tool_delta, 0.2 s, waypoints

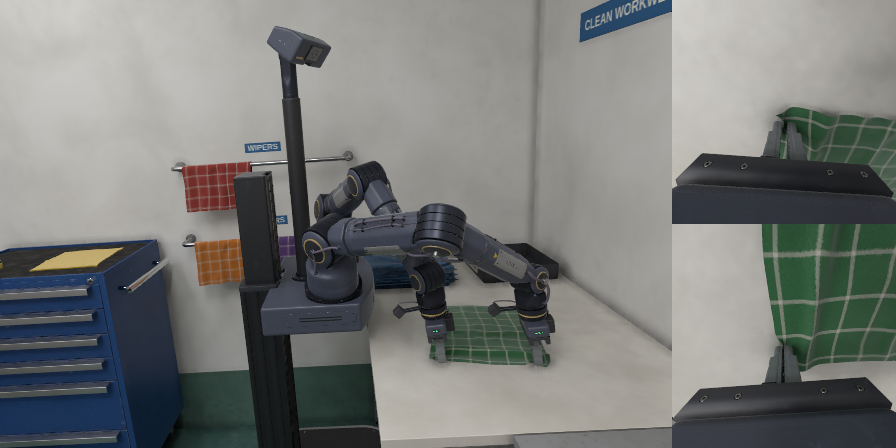R 462 605 1011, 15 99 4, 17 -7 98, 2. L 233 605 1052, 15 99 4, 17 -7 98, 8. Base. Camera 1420, -1 22 98, 100 7 0

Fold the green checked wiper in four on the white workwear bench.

R500502500500499500501 L500502498500499500493 B500500500
